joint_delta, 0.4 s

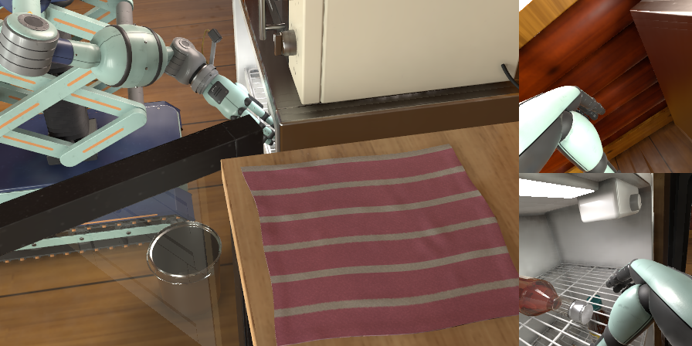R joints 18 95 -43 120 10 -63 156, 499 -557 661, 71 0 -70, 17 -97 18, 96, tips 15 -12 123, 21 106 124, 4 106 125, -13 107 122. L joints 93 8 -66 81 53 -99 62, 615 -33 844, 0 0 -100, -100 0 0, 96, tips 15 12 123, 21 -106 124, 4 -106 125, -13 -107 122. Torso joints 99. Camera 313 -1739 1606, 10 73 -68, 99 -16 -3

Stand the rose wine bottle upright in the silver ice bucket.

R516448526468519476442500t500500500i500500500r500500500
